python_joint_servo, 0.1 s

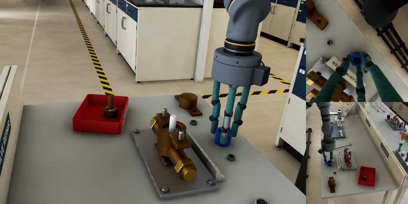R joints -32 31 43 132 0 5 -92, 469 89 29, 0 0 -100, -100 -1 0, 38. Torso joints 812. Camera 837 646 396, -28 -86 -42, -96 29 6
arm.servo_j([-0.556, 0.535, 0.756, 2.306, -0.003, 0.091, -1.601])
arm.gripper.move(0.038)
torso.move(0.812)

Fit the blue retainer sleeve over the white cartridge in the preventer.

arm.servo_j([-0.550, 0.523, 0.694, 2.317, -0.023, 0.148, -1.604])
arm.gripper.move(0.033)
